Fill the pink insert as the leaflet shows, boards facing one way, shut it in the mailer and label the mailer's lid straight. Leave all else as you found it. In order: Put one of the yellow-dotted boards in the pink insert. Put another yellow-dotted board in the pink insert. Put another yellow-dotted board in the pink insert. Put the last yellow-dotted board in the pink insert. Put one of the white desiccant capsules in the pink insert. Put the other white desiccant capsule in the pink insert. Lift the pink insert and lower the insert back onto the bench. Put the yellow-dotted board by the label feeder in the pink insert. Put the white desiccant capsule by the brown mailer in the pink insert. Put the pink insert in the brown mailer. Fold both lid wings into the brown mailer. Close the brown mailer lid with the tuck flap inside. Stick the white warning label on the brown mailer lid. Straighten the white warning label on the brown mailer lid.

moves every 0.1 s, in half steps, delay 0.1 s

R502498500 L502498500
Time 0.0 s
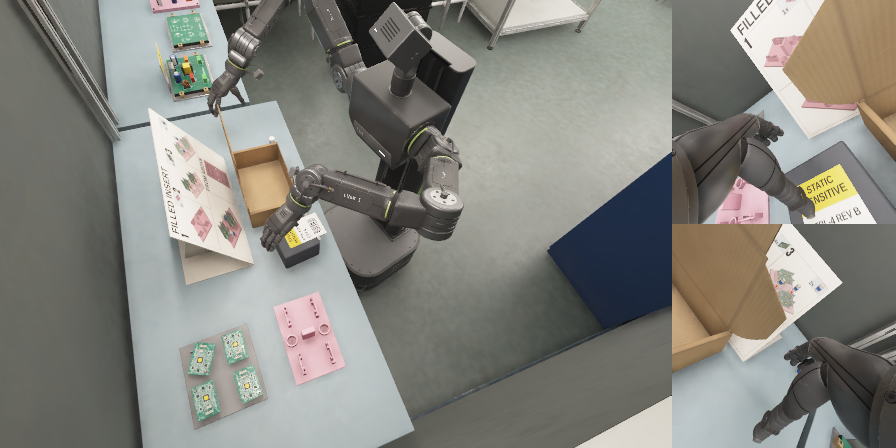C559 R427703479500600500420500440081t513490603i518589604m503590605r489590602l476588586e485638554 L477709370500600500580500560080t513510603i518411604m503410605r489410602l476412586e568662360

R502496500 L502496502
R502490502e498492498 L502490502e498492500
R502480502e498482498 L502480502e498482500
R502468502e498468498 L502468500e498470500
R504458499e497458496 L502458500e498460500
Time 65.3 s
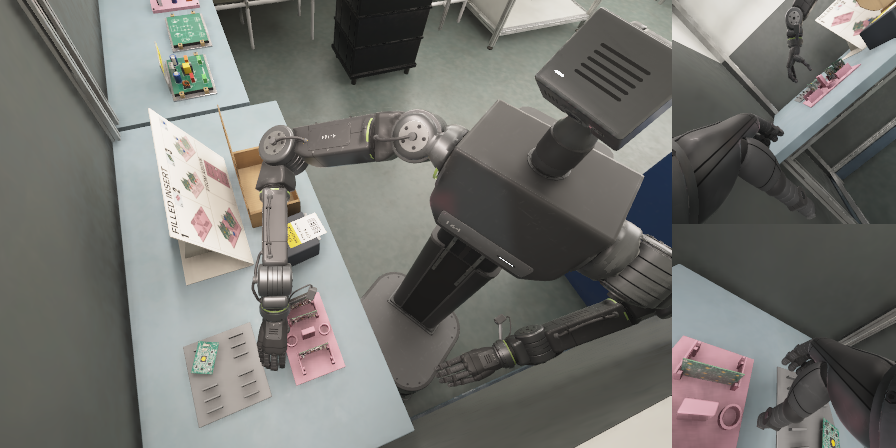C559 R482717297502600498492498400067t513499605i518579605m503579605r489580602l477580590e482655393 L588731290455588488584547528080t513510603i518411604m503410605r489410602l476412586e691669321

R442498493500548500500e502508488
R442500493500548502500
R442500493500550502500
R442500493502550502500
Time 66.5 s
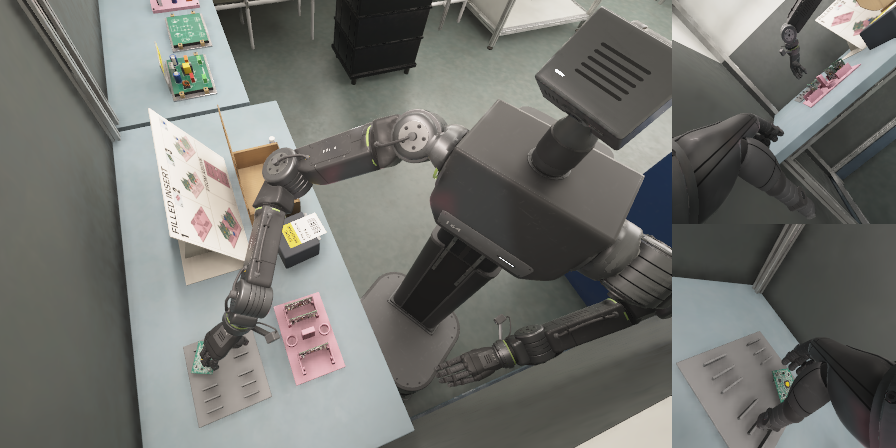C559 R452718293501600499421500439068t513499605i518579605m503579605r489580602l477581590e484662382 L588731290455588488584547528080t513510603i518411604m503410605r489410602l476412586e691669321

R440512493500548502500
R440516493500548502500
R442524493502548502500
R450542494502542502500e514508433
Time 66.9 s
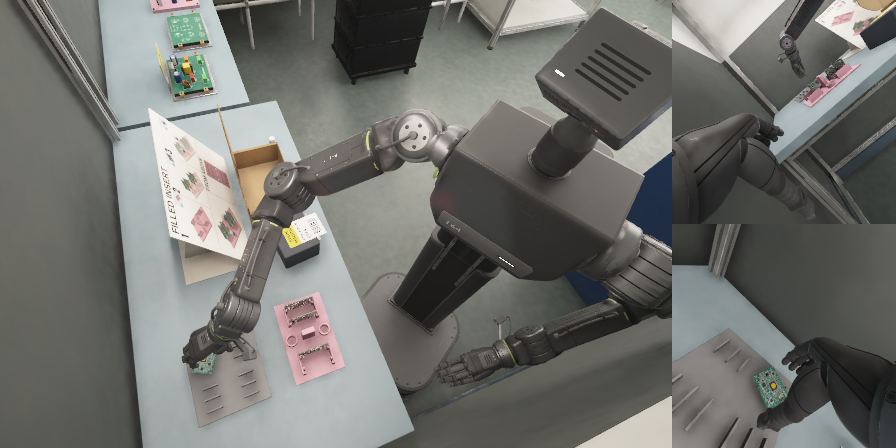C559 R441720291501600499406500465068t513499605i518579605m503580605r489580602l477581590e486665370 L588731290455588488584547528080t513510603i518411604m503410605r489410602l476412586e691669321

R463556496502532502500
R477548497500520502500
hold
hold
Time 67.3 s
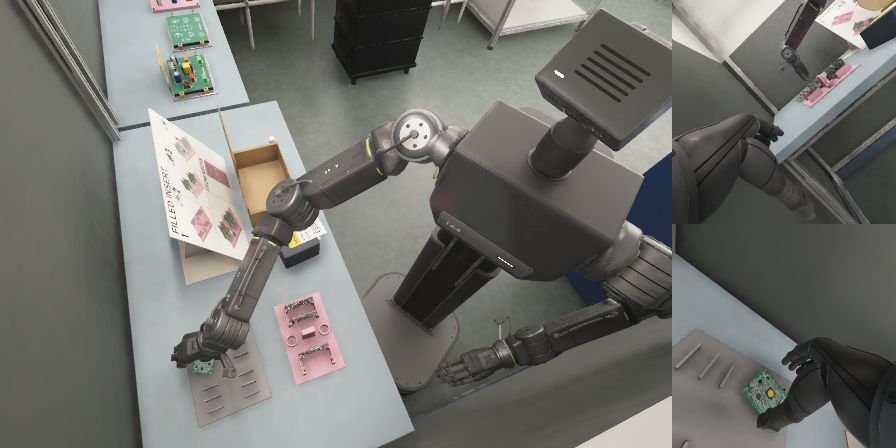C559 R435728290501600500402501482068t513499605i518579605m503580605r489580602l477581590e488666362 L588731290455588488584547528080t513510603i518411604m503410605r489410602l476412586e691669321

hold
R502500502500500500500
hold
R502508502
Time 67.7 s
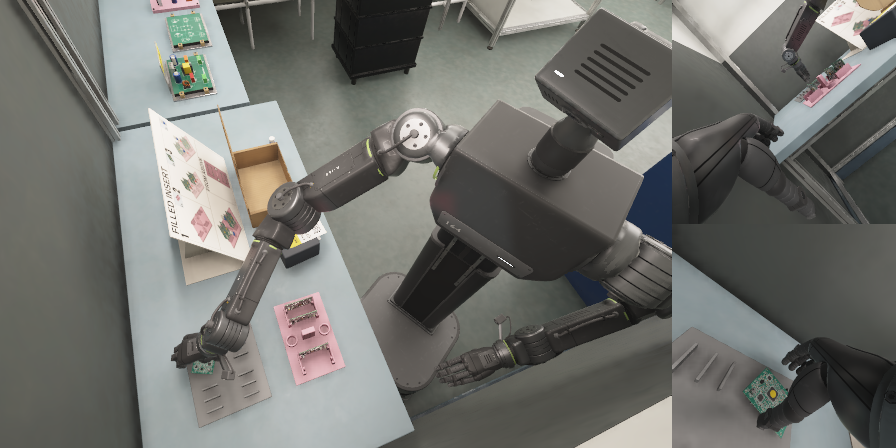C559 R434729291500600500401500483068t513499605i518579605m503580605r489580602l477581590e488666362 L588731290455588488584547528080t513510603i518411604m503410605r489410602l476412586e691669321

R502526502
R503538504
R501542504
R502532502
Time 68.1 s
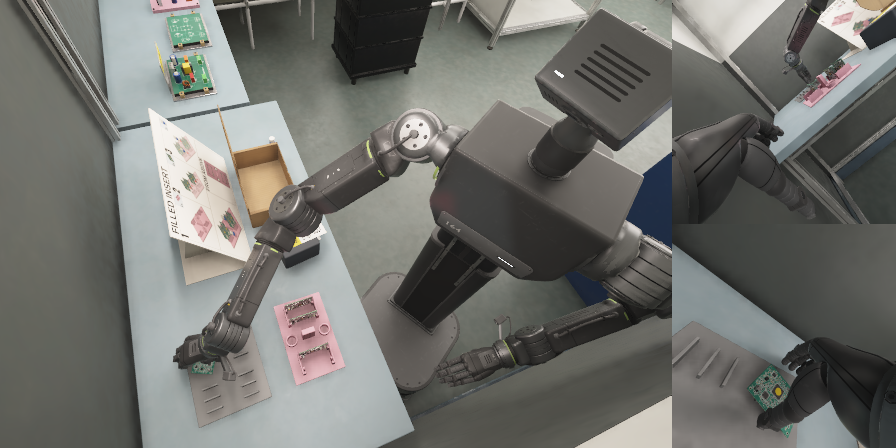C559 R434733291501600500401500483068t513499605i518579605m503580605r489580602l477581590e489667361 L588731290455588488584547528080t513510603i518411604m503410605r489410602l476412586e691669321

R502518502
hold
hold
hold
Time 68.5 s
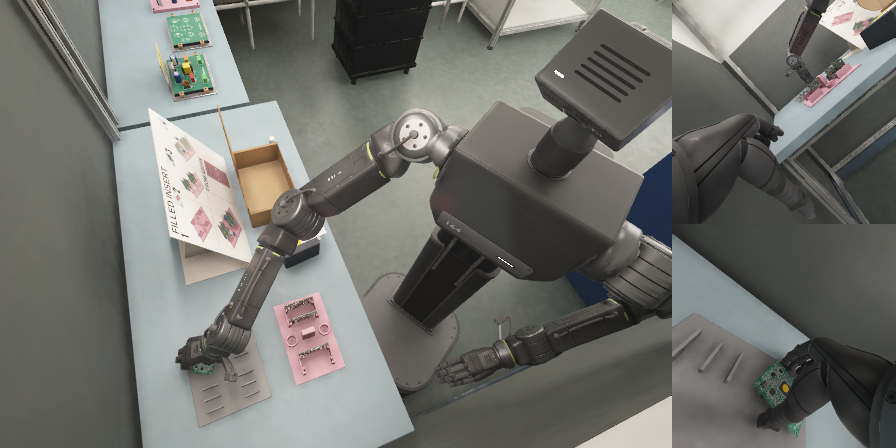C559 R435736291500600500401500483068t513499605i518579605m503580605r489580602l477581590e491668359 L588731290455588488584547528080t513510603i518411604m503410605r489410602l476412586e691669321

Rt500502500i500497500m500497500r500498500l500498501
Rt500507500i500492500m500492500r500492500l500492502
Rt500511500i500489500m500489500r500488500l500489502
Rt500510500i500495500m500495500r500494500l500492501
Rt500503500i500496500m500495500r500495500
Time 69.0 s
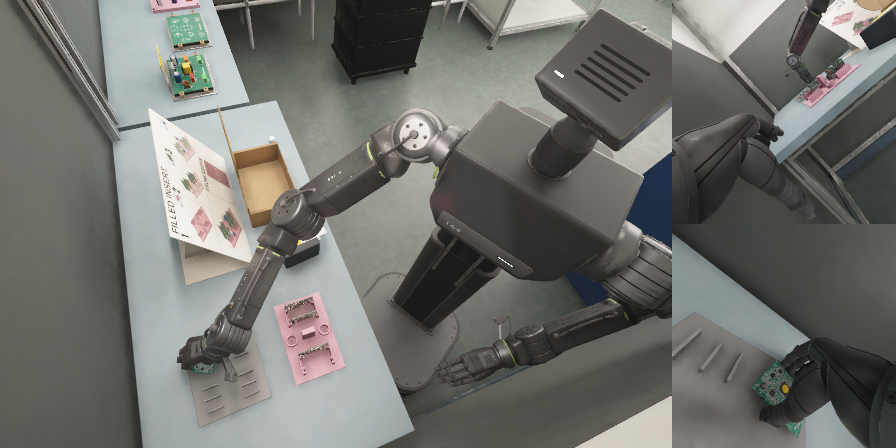C559 R435736291500600500401500483052t513506605i518571605m503571605r489571602l477571592e491669359 L588731290455588488584547528080t513510603i518411604m503410605r489410602l476412586e691669321

Ri500498500m501500500r500495500l500497500
Rt500504500i500495500m500499500
Rt500510500i500494500m500498500
Rt500511499
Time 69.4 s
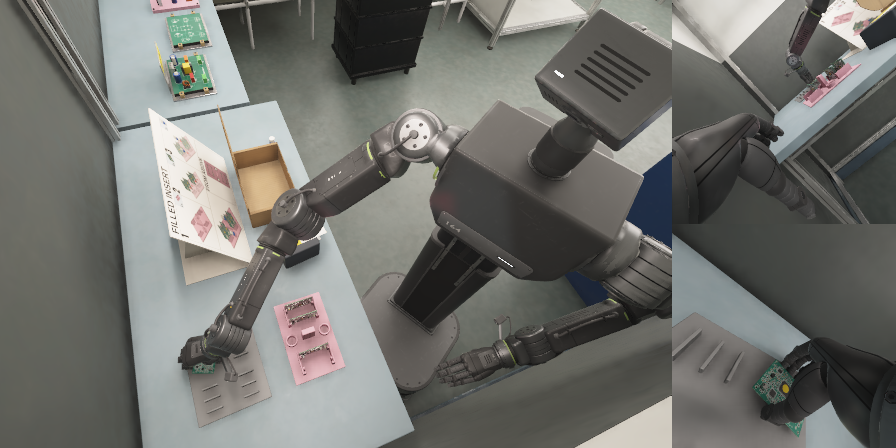C559 R435736291500600500401500483050t513507605i518570605m503570605r489566602l477568592e491669359 L588731290455588488584547528080t513510603i518411604m503410605r489410602l476412586e691669321

Rt500512499i500493499m500497499r500498500l500498500
Ri500492499m500497499l500497500
Rt500509499i500492499m500495499l500499500
Rt500506499i500495500m500496500r500499500
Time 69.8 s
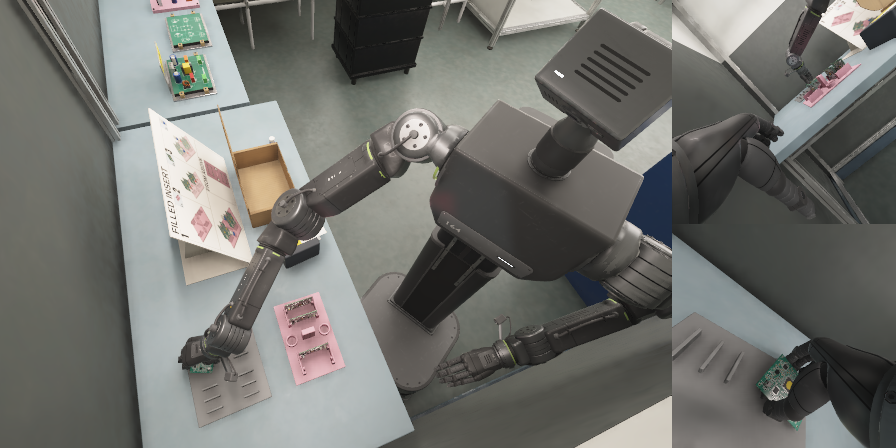C559 R435736291500600500401500483042t513512605i518566605m503567605r489565602l477566592e491669359 L588731290455588488584547528080t513510603i518411604m503410605r489410602l476412586e691669321

Rt500504499i500496500m500497500l500499500
Rm500496500r500499500l500499500
Rt500497500i500501500m500497500
hold
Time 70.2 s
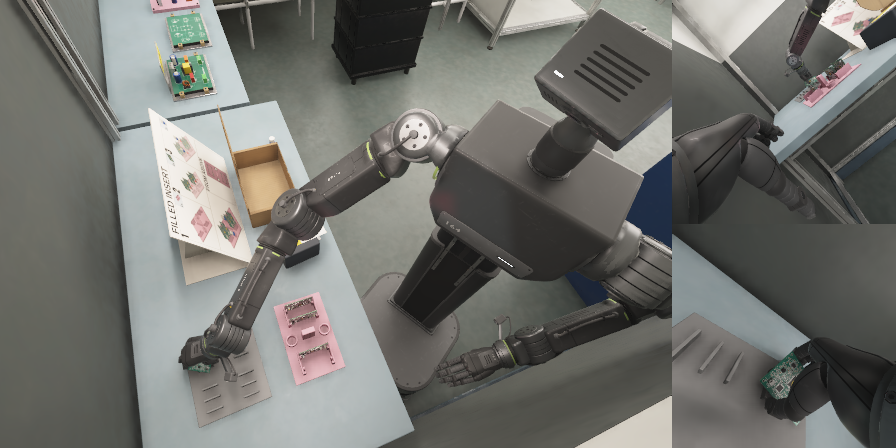C559 R434736291500600500401500483036t513515604i518562605m503566605r489564602l477566592e491669359 L588731290455588488584547528080t513510603i518411604m503410605r489410602l476412586e691669321

R502498502500494500500
R506498501500484502500
R509498503500472502500
R509498503500466500500
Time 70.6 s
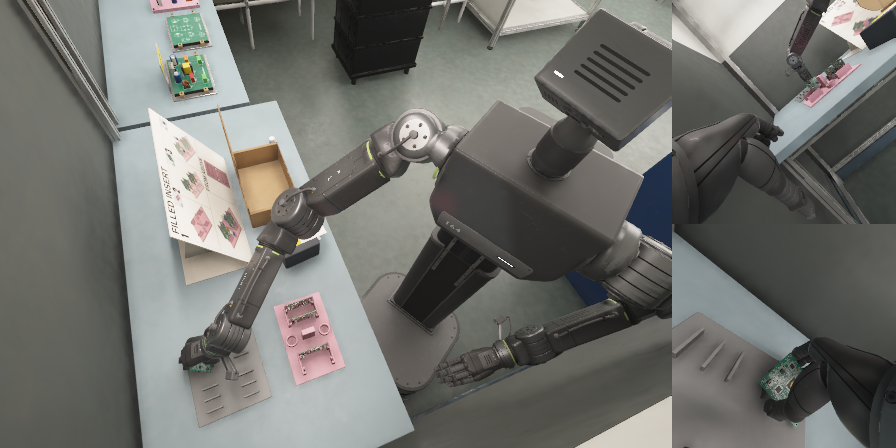C559 R435736291500600500402500478038t513513604i518563605m503566605r489564602l477566592e491669360 L588731290455588488584547528080t513510603i518411604m503410605r489410602l476412586e691669321

R509498503500464500500
R509498503500462500500
R510498502500462500500
R510498502500462500500
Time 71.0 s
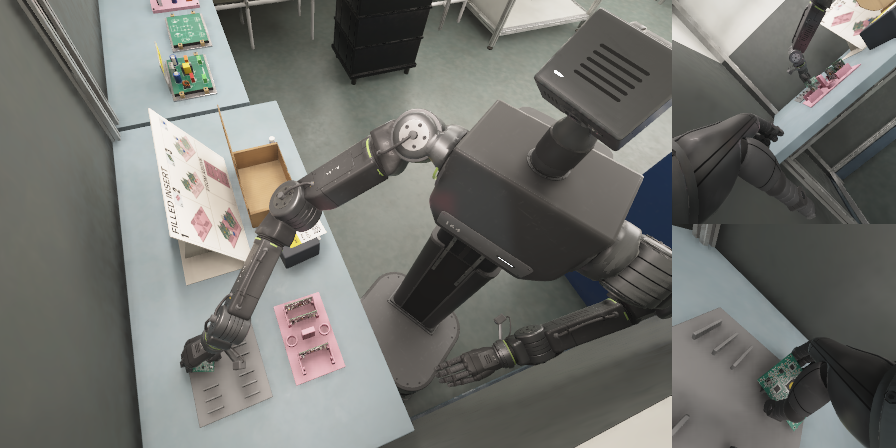C559 R436736291500600500409500459038t513513604i518563605m503565605r489564602l477566592e489668365 L588731290455588488584547528080t513510603i518411604m503410605r489410602l476412586e691669321

R509498503500470500500
R506498501500480500500
hold
hold
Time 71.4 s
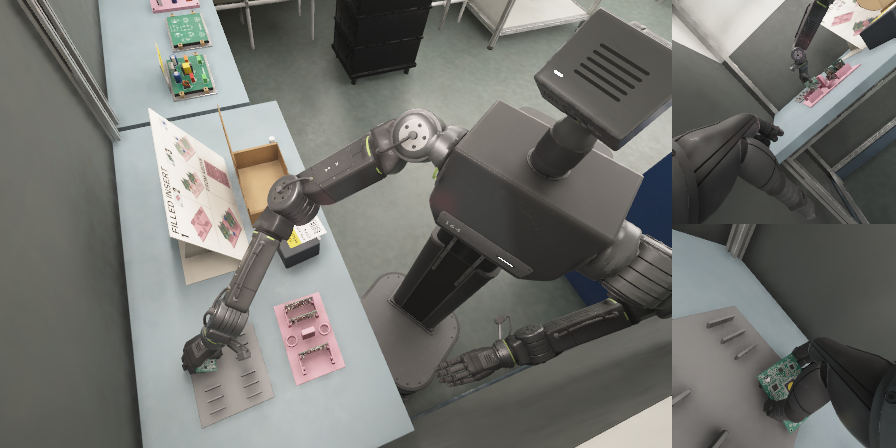C559 R437736291500600501417500445038t513513604i517564605m503564605r489564602l477566592e488667368 L588731290455588488584547528080t513510603i518411604m503410605r489410602l476412586e691669321

hold
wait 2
Ri500501500m500501500
Rt500499500r500501500l500501500
Rt500498500i500502500m500502500r500502500l500502500
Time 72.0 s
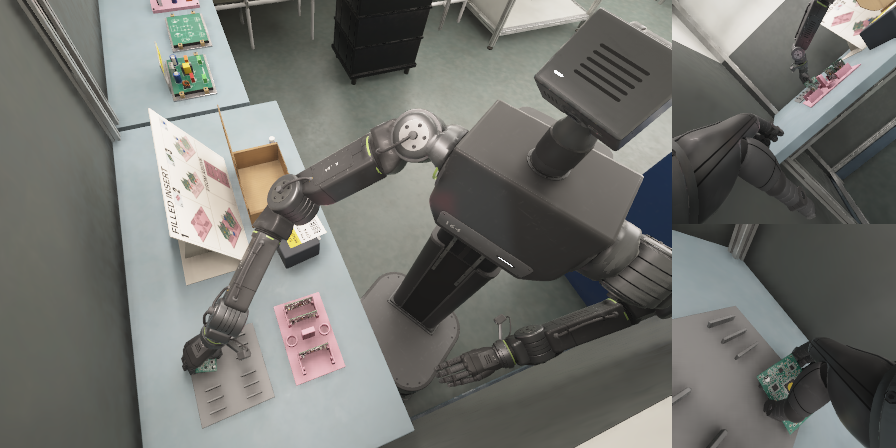C559 R437736291500600501417500444039t513513604i517564605m503564605r489564602l477566592e488667368 L588731290455588488584547528080t513510603i518411604m503410605r489410602l476412586e691669321

Rt500497500i500503500m500503500r500503500l500503500
Rt500496500i500504500m500503500r500504500l500504500
Ri500504500m500503500
Ri501504500
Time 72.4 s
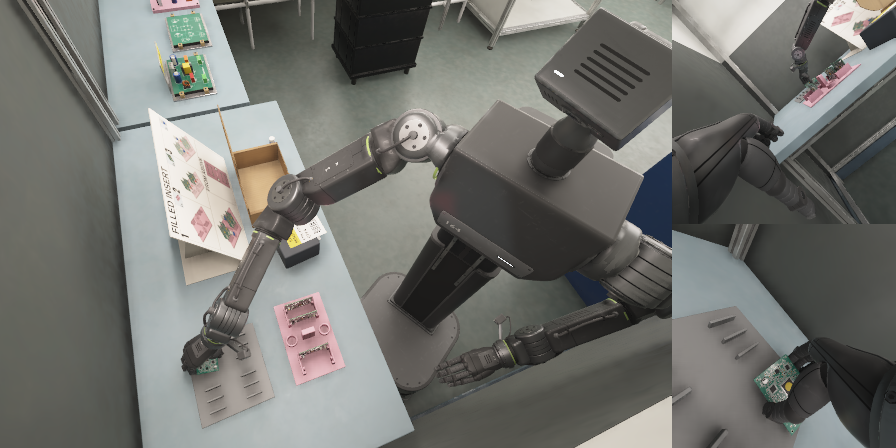C559 R437736291500600501417500444046t513509604i517568605m503568605r489568602l477570592e488667368 L588731290455588488584547528080t513510603i518411604m503410605r489410602l476412586e691669321

hold
Ri501500500
R500490502500504500500i500499500
R501474504500508500500
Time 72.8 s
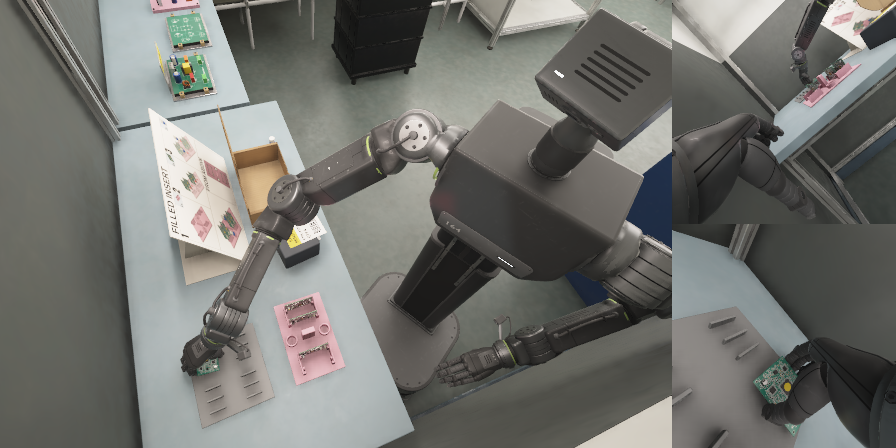C559 R437736291500600501417500444048t513508604i518570605m503569605r489568602l477571592e488667368 L588731290455588488584547528080t513510603i518411604m503410605r489410602l476412586e691669321

R501468506500520500500
R499472508500532500500m500501500r500503500l500502500
R499484508500534500500
R499492506i500501500r500502500l500501500
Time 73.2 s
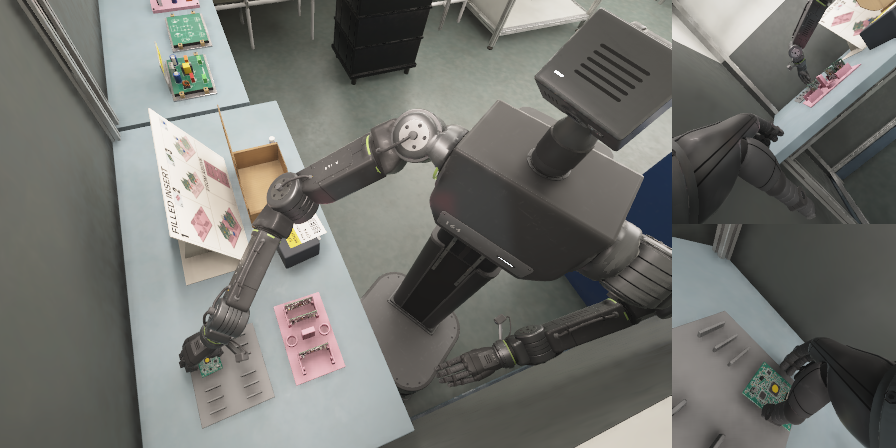C559 R437732292500600501411500454048t513508604i517569605m503569605r489570602l477572592e487667369 L588731290455588488584547528080t513510603i518411604m503410605r489410602l476412586e691669321

Rt500501500
R500498502500504502500
hold
hold
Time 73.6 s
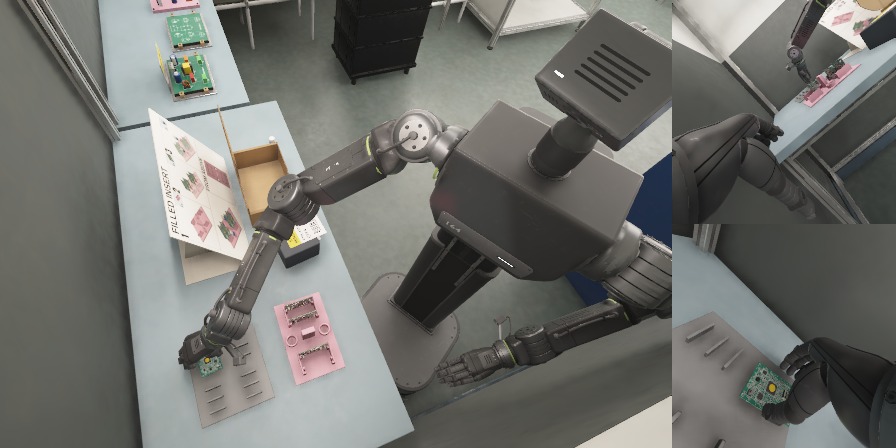C559 R436731292499600501408500461048t513509604i517570605m503570605r489571602l477572592e488667368 L588731290455588488584547528080t513510603i518411604m503410605r489410602l476412586e691669321

hold
R514480500500498498500i500499501r500499500l500499500e492490511
R522464501e489486522
R522464501498498498500e489486522
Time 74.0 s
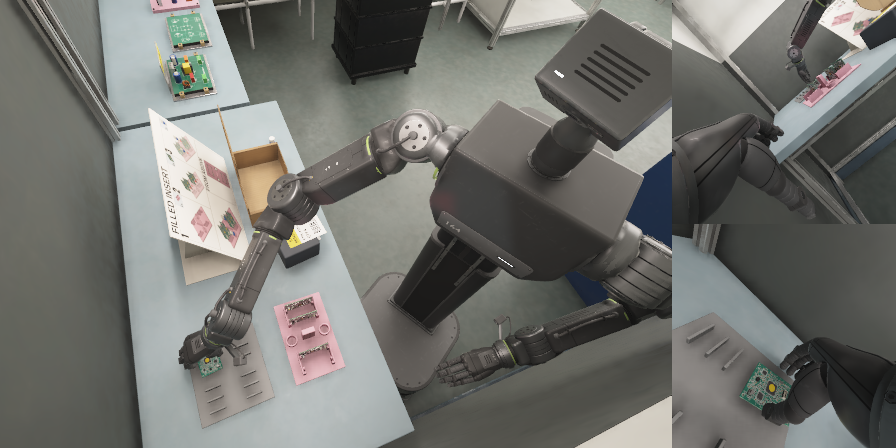C559 R437730292500600501408500461048t513509604i517570605m503570605r489570602l477571592e488667368 L588731290455588488584547528080t513510603i518411604m503410605r489410602l476412586e691669321

hold
hold
R502498502
hold
hold
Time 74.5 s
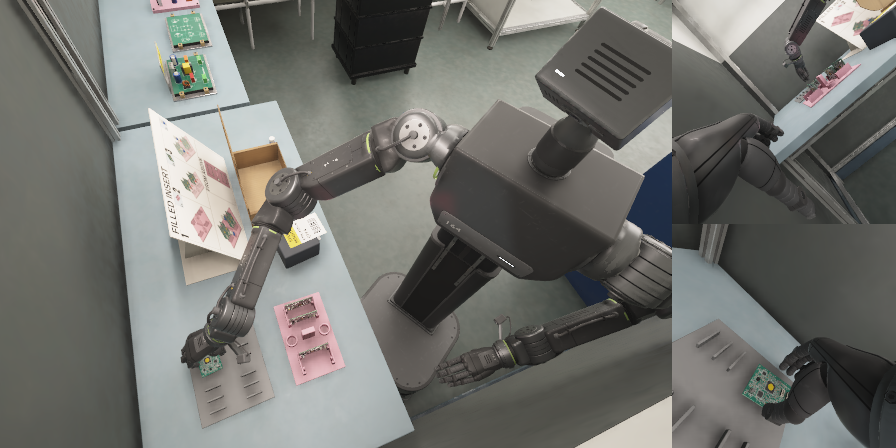C559 R439727292500600500408500461048t513509604i517569606m503570605r489570602l477571592e486665371 L588731290455588488584547528080t513510603i518411604m503410605r489410602l476412586e691669321

R500516502
R500532502
R500540502
R500536502
R498526500
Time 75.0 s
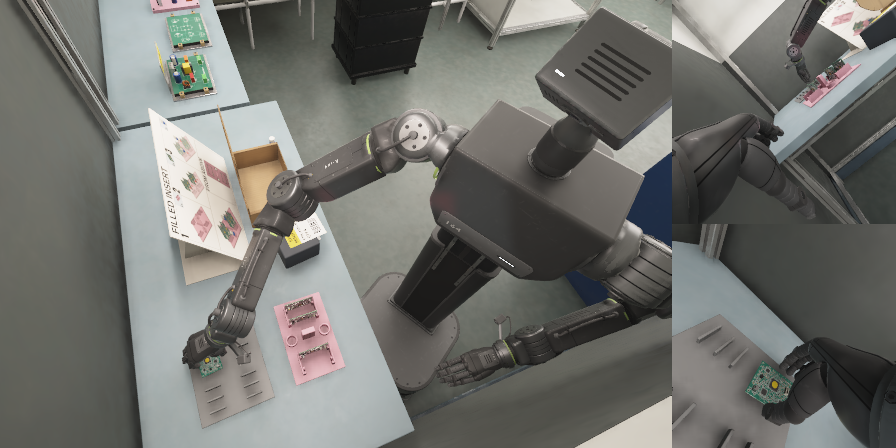C559 R439731292501600500408500461048t513509604i517569606m503570605r489570602l477571592e487667370 L588731290455588488584547528080t513510603i518411604m503410605r489410602l476412586e691669321

R496518499
R493510497
R491510495
R489512496
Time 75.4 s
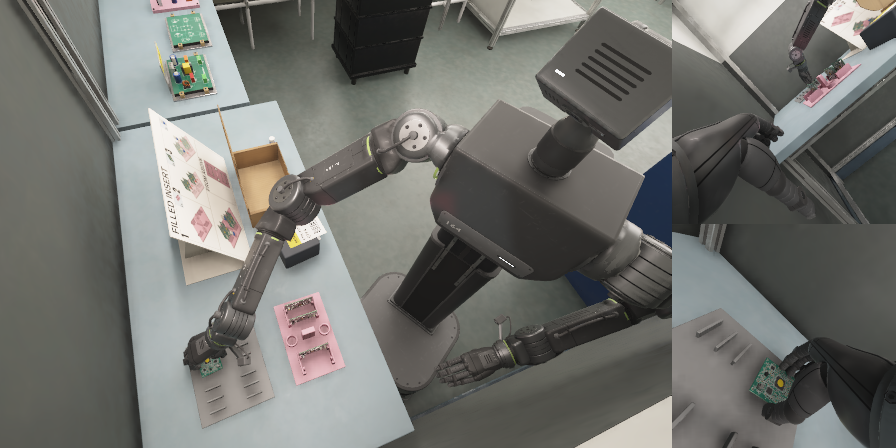C559 R438734292500600500408500461047t513509604i517569606m503568605r489570602l477571592e488668368 L588731290455588488584547528080t513510603i518411604m503410605r489410602l476412586e691669321

R489514496502500500500i500501499
R491514497i501502499
Ri500501500m500506503
Rm500507503
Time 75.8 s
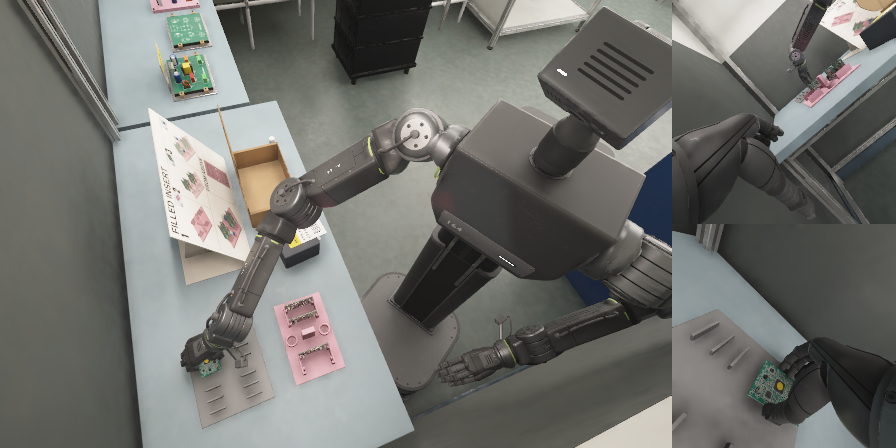C559 R437735291499600500408499461045t513509604i517569605m503565603r489570602l477571592e489668366 L589731290455588488584547528080t513510603i518411604m503410605r489410602l476412586e691669321

Rm500509504
Rt499501501m500510504
Rm500511504
R500506502t499502501m500512504
R498492502501500496500
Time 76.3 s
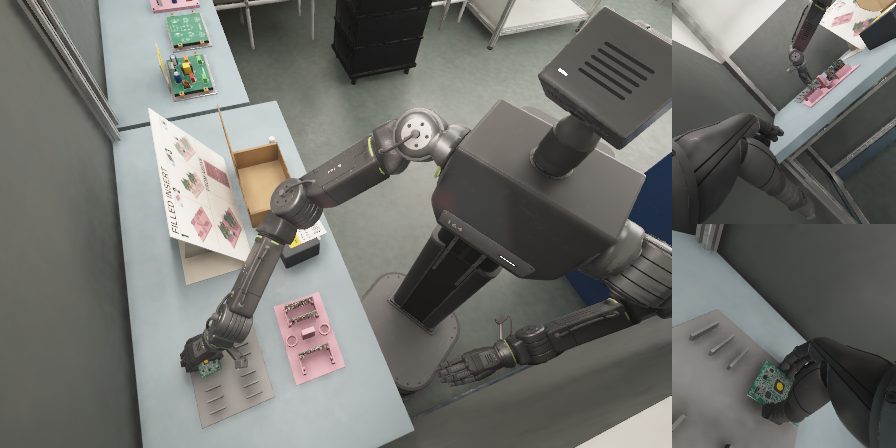C559 R437735291499600500408499461046t512509605i517570606m503564604r489570602l477571592e489668365 L589731290454588488584547528080t513510603i518411604m503410605r489410602l476412586e691669321

R503478506m500513503
R513458508499500496500m500501500
R522456511t501499500m500495499
R520468511t501499499m500493498
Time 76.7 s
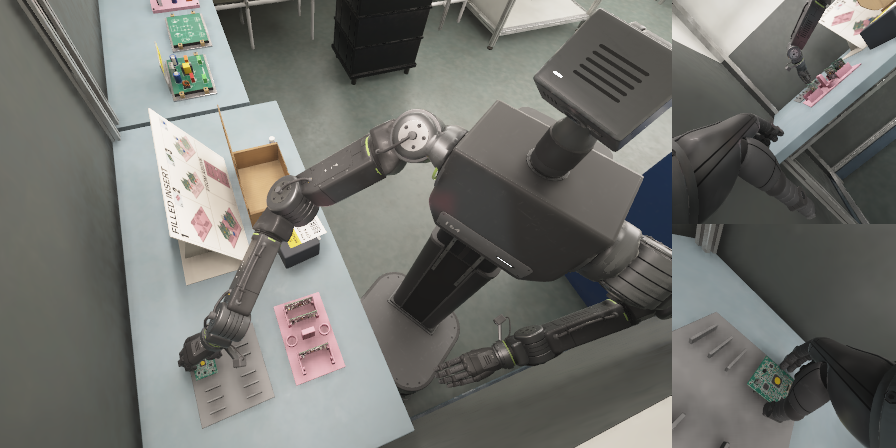C559 R438730292501600500408501461049t512510605i517570606m503574607r489570602l477571592e487667369 L588731290455588489584547528080t513510603i518411604m503410605r489410602l476412586e691669321

hold
R504494501
hold
hold
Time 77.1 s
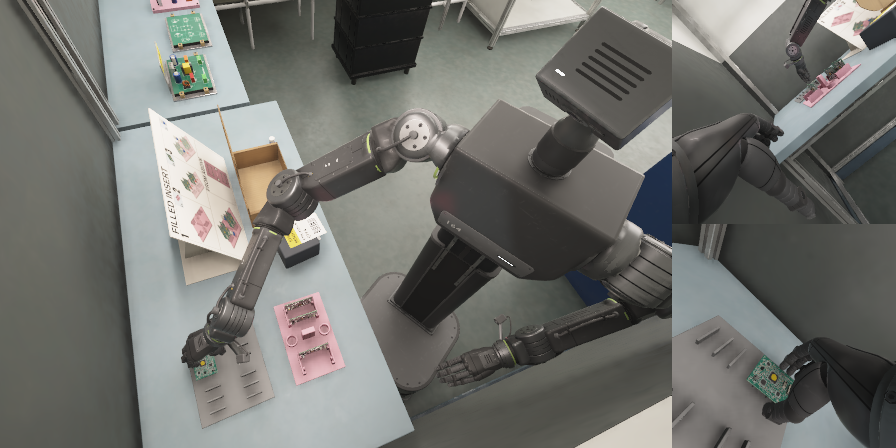C559 R439728293501600500408501461048t513509604i517570606m503570605r489570602l477571592e487666371 L588731290455588488584547528080t513510603i518411604m503410605r489410602l476412586e691669321

R493492495500498502500r500499500
R487486492t500501500i500499500m500499500
R487486492
hold
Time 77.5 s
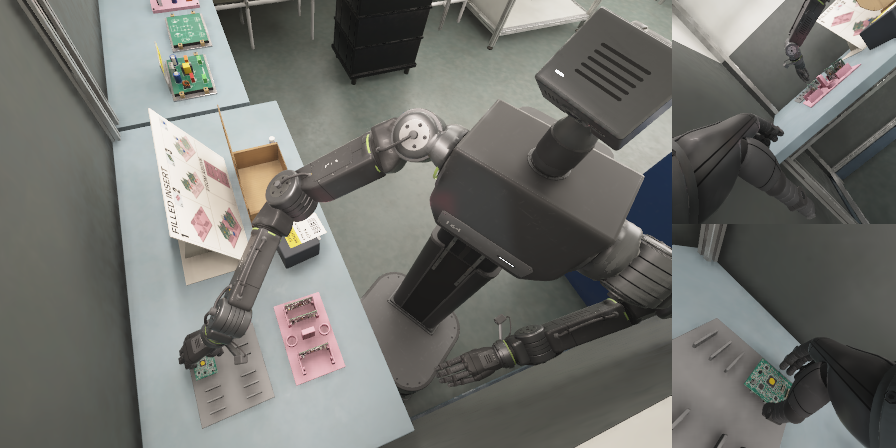C559 R437727291501600500408501460047t513510604i517569606m503569605r489569602l477571592e487665369 L588731290455588488584547528080t513510603i518411604m503410605r489410602l476412586e691669321

R498496498
hold
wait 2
R500514502
R500530502498500502500
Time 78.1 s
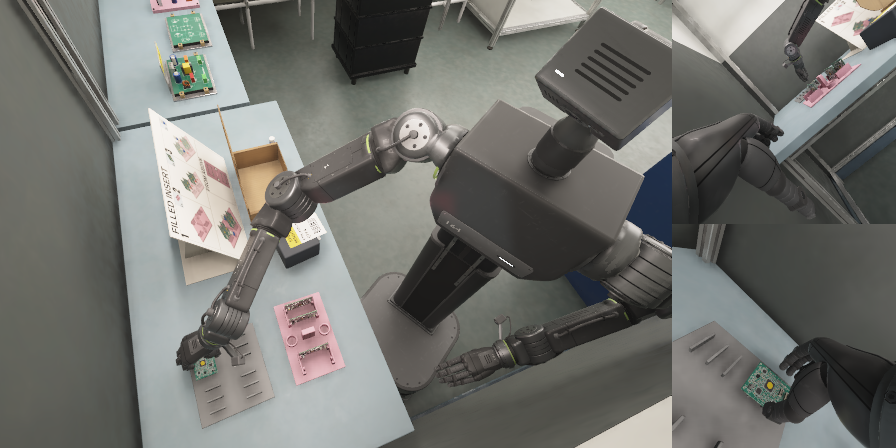C559 R437727291500600500408501460046t513510604i517569606m503569605r489569602l477571592e486665369 L588731290455588488584547528080t513510603i518411604m503410605r489410602l476412586e691669321

R501540504
R502538502
R502528502
R498520500
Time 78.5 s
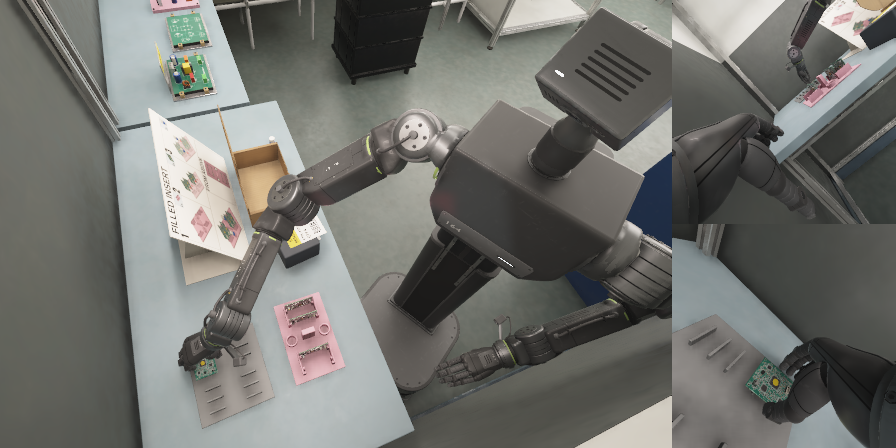C559 R437732291500600500408500460046t513510604i517569606m503569605r489569602l477571592e488667367 L588731290455588488584547528080t513510603i518411604m503410605r489410602l476412586e691669321

R498516500
R498514500
R500510500
hold
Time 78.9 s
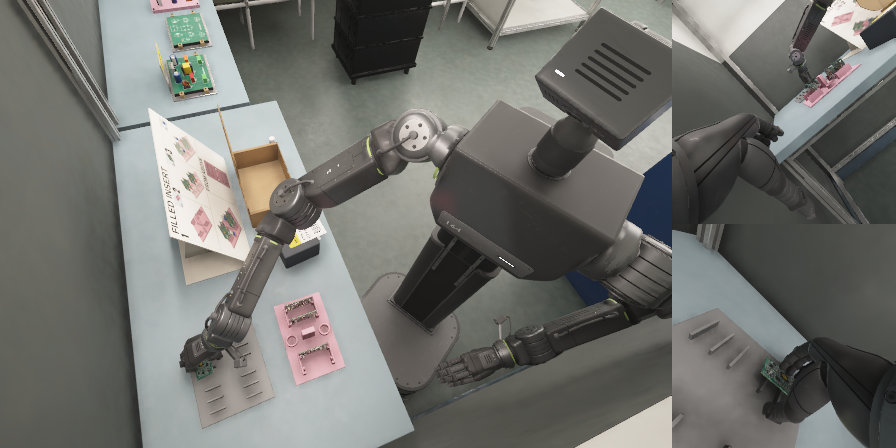C559 R436735291500600500408500460046t513510604i517569606m503569605r489569602l477571592e489668366 L588731290455588488584547528080t513510603i518411604m503410605r489410602l476412586e691669321

hold
hold
Rt500503500i500497499m500497500r500497500l500497500
R500498500t500508500i500492499m500492500r500492500l500492500
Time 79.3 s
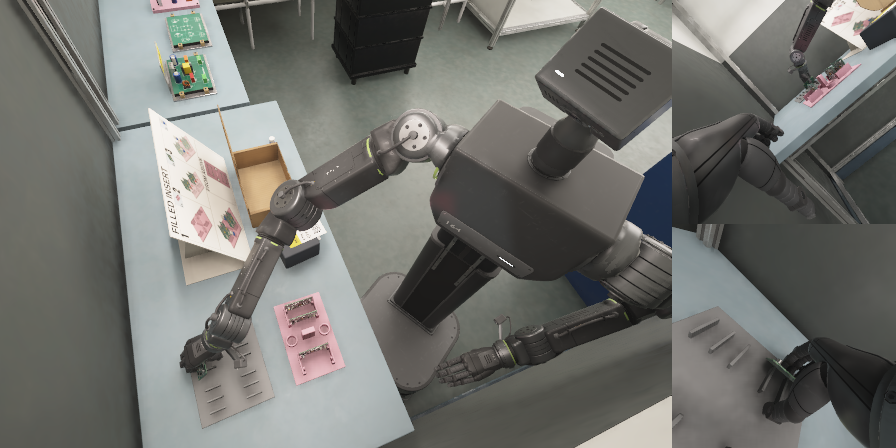C559 R436736291500600500408499460046t513510604i517569606m503569605r489569602l477571592e489668365 L588731290455588488584547528080t513510603i518411604m503410605r489410602l476412586e691669321

R498498498t500512500i500488500m500488500r500488500l500488500
R496498499t500511500i500501500m500501500r500501500l500488500
R496498499t500510500l500490500
R496496499t500499500i500499500m500499500r500498499l500498500
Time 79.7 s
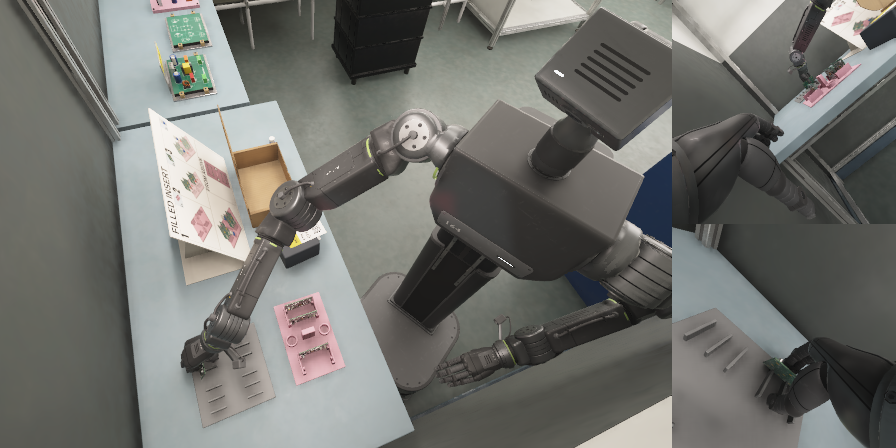C559 R435736291500600500408500460029t513522604i517563605m503563605r489563603l477558592e489668365 L588731290455588488584547528080t513510603i518411604m503410605r489410602l476412586e691669321

R495496497t500503499i500492500m500493500r500498499l500499500
R493496497t499500500i500498500m500498500l500498500
R493496497t500503500i500497500m500496500r500495500
R493496497i500495500m500501500r500490500l500498500
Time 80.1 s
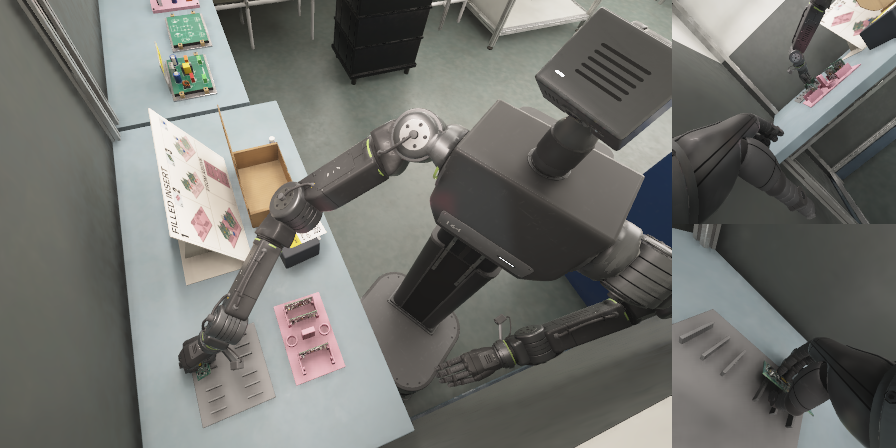C559 R434736290500600500408500460024t513524604i517561605m503561605r489562602l477554592e489668363 L588731290455588488584547528080t513510603i518411604m503410605r489410602l476412586e691669321

R493490497t500502500i500495500
R491484497t500502500i500495500r500495500
R491476497t500499500i500499500m500499500r501500500
R492472499t500503499i500497499m500497499r500499500
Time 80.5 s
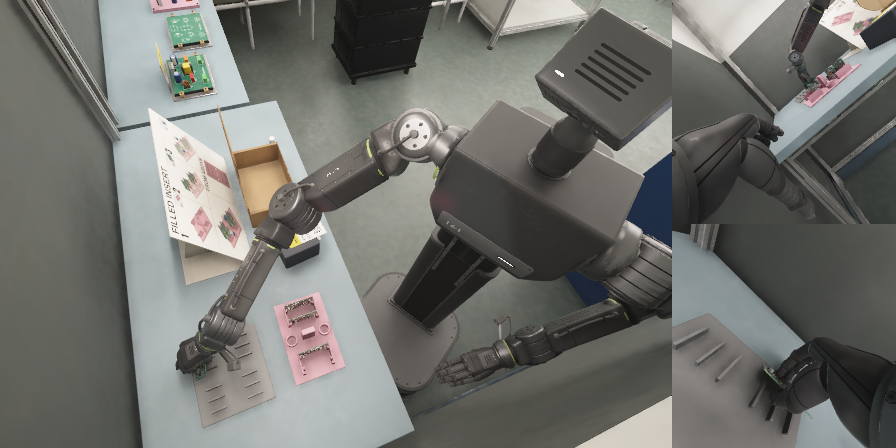C559 R433734289500600500408499460020t513526604i517555605m503561605r489553602l477554592e489667362 L588731290455588488584547528080t513510603i518411604m503410605r489410602l476412586e691669321

R496472499t501508498i500495499m500496499
R498476500t500501500i500497500m500496500
Rm500496501r500499500
Rm500496501
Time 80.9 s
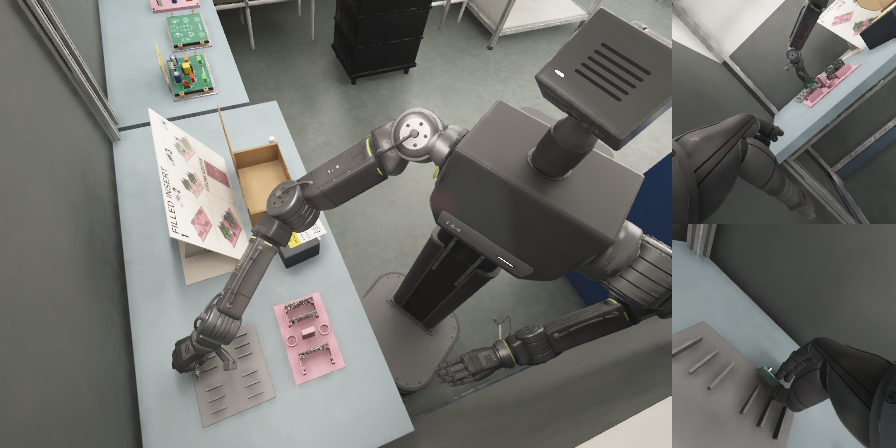C559 R432730289500600500408499460012t513529603i517552605m503557605r489553602l477554592e488666363 L588731290455588488584547528080t513510603i518411604m503410605r489410602l476412586e691669321

Rt500497501m500498500
Rt500503499i500497499
Rt500500501i500499500m500498499
Rt500503499i500498499
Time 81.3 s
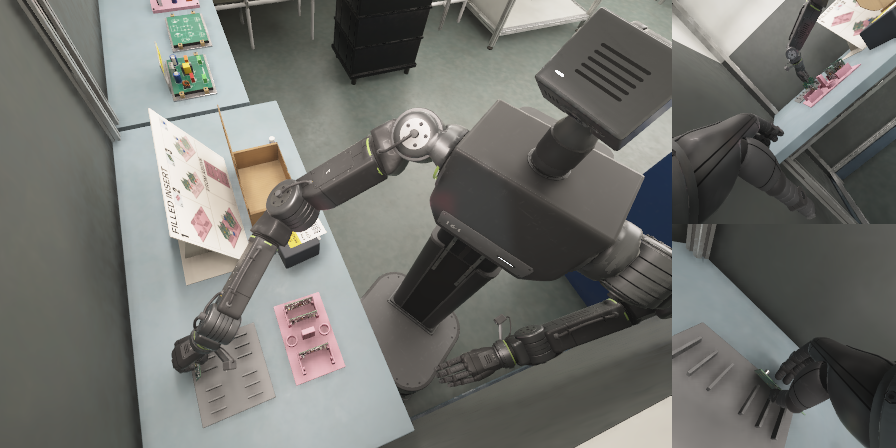C559 R432730289500600500408499460012t513528604i517551605m503554605r489552602l477554592e488666363 L588731290455588488584547528080t513510603i518411604m503410605r489410602l476412586e691669321

Rt500506498i500497499m500497499
Rt500504500i500497500m500496500r500495500l500495500
Rt500502501
Ri500498501m500497500r500495500l500495500
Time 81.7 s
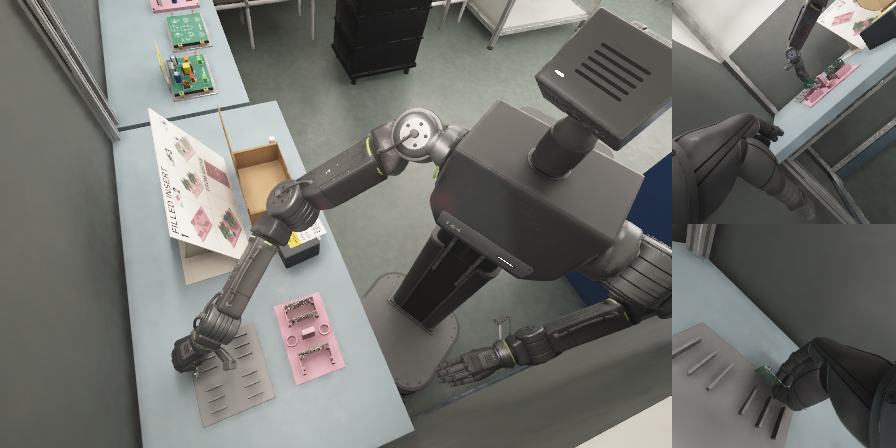C559 R432730289500600500408499460005t513532603i517548604m503550605r489550602l477552592e488666363 L588731290455588488584547528080t513510603i518411604m503410605r489410602l476412586e691669321

Rt500503501i500497501m500496501r500495500l500495500
Rt500504500i500496500m500496500r500495500l500495500
Rt500505500i500495500m500496500
Rt500502499i500498499m500499500r500496500l500496500
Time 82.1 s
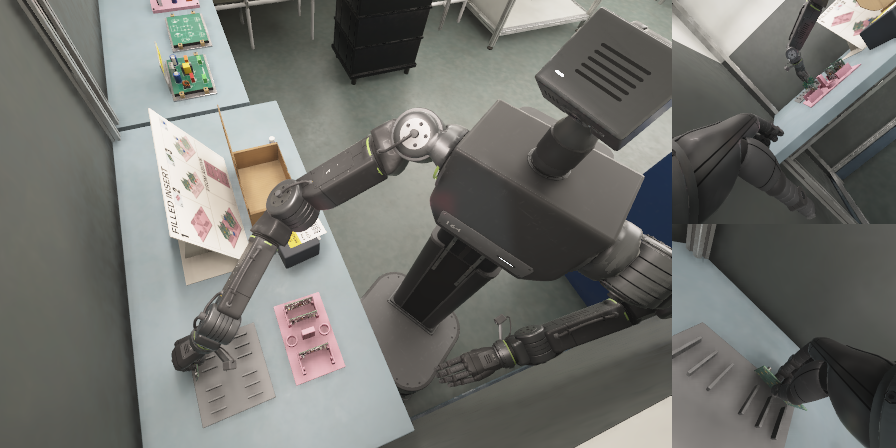C559 R432730289500600500408499460001t513533605i517546606m503546605r489544602l477545592e488666363 L588731290455588488584547528080t513510603i518411604m503410605r489410602l476412586e691669321

Rt500507497i500496498m500500499r500497500l500497500
Rt501511496i500494497m500499499
Rt501514495i500493497m500498499r501498499
R504482499500498500500r501497499e489488506
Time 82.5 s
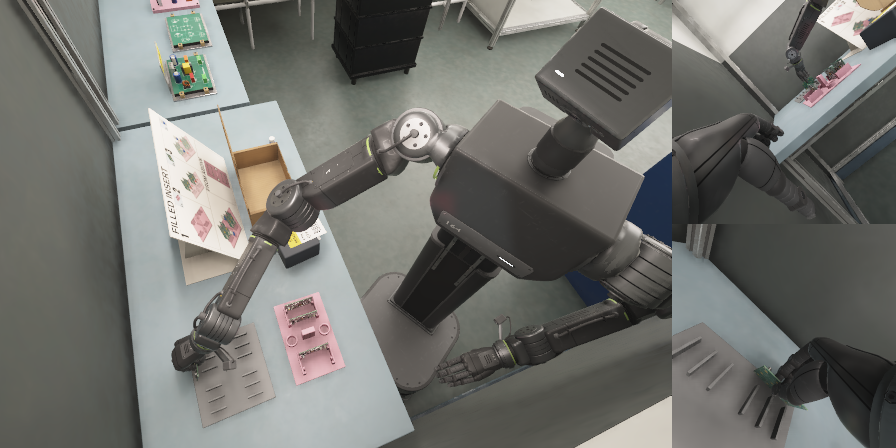C559 R432730289500600500408499460000t513534604i518545605m503545604r489542603l477542592e488666363 L588731290455588488584547528080t513510603i518411604m503410605r489410602l476412586e691669321

R506454499500496500500
R517436495500486500500t501511496i499492497r500498499
R535438489500472498500r500497498
R550452484500458498500
